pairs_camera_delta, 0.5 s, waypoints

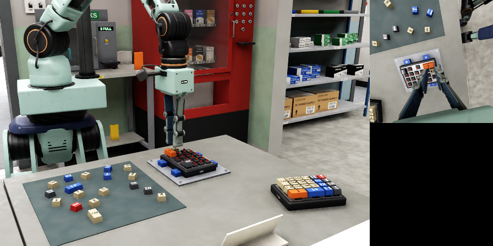R -27 37 985, 0 96 28, -55 -23 81, 22. Camera 385, 0 -96 -28

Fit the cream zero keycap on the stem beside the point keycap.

position x=-54 y=+27 z=-103 rotation rx=+0.1 ry=-32.4 rz=-8.9
